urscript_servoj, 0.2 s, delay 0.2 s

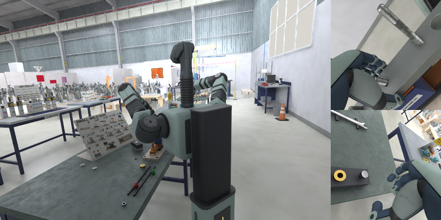R joints 153 43 21 96 42 -10 -36, 559 -368 207, 0 0 -100, 99 -14 0, 27, tips 13 12 90, 13 67 92, 5 37 62, -8 34 55. L joints 128 3 40 83 -5 -66 -108, 435 -33 149, 3 -2 -100, 77 64 1, 45, tips 11 -10 104, 17 -68 105, 3 -68 106, -11 -68 103. Torso joints 720. Base. Camera -604 525 518, 84 -51 -19, -53 -85 -6
servoj([2.6706, 0.7464, 0.3647, 1.6831, 0.7305, -0.1828, -0.6355]) # right
rq_move(169) # right
set_thumb([0.013, 0.012, 0.090]) # right
set_index([0.013, 0.067, 0.092]) # right
set_middle([0.005, 0.037, 0.062]) # right
set_ring([-0.008, 0.034, 0.055]) # right
servoj([2.2299, 0.0509, 0.6906, 1.4525, -0.0942, -1.1500, -1.8779]) # left
rq_move(111) # left
set_thumb([0.011, -0.010, 0.104]) # left
set_index([0.017, -0.068, 0.105]) # left
set_middle([0.003, -0.068, 0.106]) # left
set_ring([-0.011, -0.068, 0.103]) # left
set_torso([0.720])
set_base([0.000, 0.000, 0.0000])

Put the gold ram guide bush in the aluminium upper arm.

servoj([2.3957, 0.6798, 0.4123, 1.6182, 0.5655, -0.0604, -0.5910]) # right
rq_move(162) # right
set_thumb([0.012, 0.010, 0.091]) # right
set_index([0.013, 0.068, 0.091]) # right
set_middle([0.005, 0.037, 0.063]) # right
set_ring([-0.008, 0.033, 0.056]) # right
servoj([2.2880, 0.0896, 0.7241, 1.4560, -0.0872, -1.2013, -1.8234]) # left
rq_move(76) # left
set_thumb([0.012, -0.005, 0.105]) # left
set_index([0.018, -0.074, 0.105]) # left
set_middle([0.004, -0.075, 0.106]) # left
set_ring([-0.011, -0.074, 0.103]) # left
set_base([0.000, 0.000, 0.0004])
